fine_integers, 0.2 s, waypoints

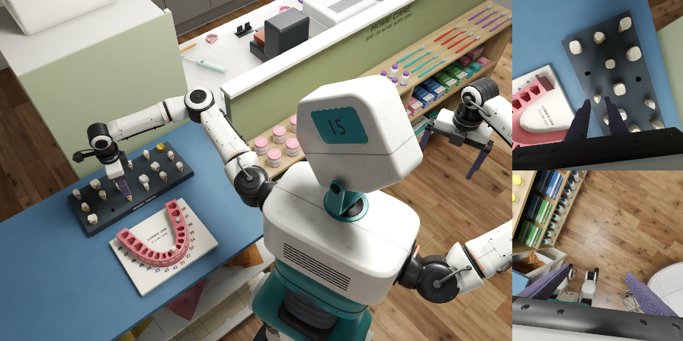R 412 -155 293, 0 0 -100, 0 -100 0, 128. L -43 704 95, 0 0 -100, 55 83 0, 32. Base. Camera -471 -140 1235, 50 35 -79, 54 -84 -4
41234,-15492,29278,-31414,-5,-4,12800,-4324,70384,9545,9090,30048,18,3161,0,0,0

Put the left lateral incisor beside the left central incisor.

41231,-15472,29277,-31416,-5,-3,12800,-4437,70312,7645,9378,30051,15,3161,-4,0,0
